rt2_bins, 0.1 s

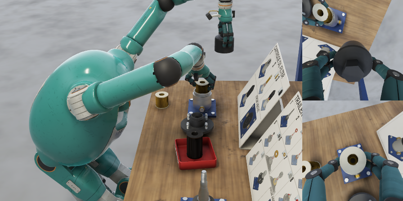R 437 187 118, 5 55 -83, 100 -9 0, 49, tips 0 -33 145, 12 32 146, -12 32 146. L 505 360 258, 0 0 -100, -39 92 0, 76, tips 0 48 145, 12 -44 147, -12 -45 146. Base. Camera 684 -1380 870, -26 85 -46, 96 27 -5

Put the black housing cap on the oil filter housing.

0 128 128 131 128 128 128 182 128 123 129 128 132 128 128 132 128 128 128 128 128 128 128 133 128 128 128 128 128 128 128 128 128 128 128 128
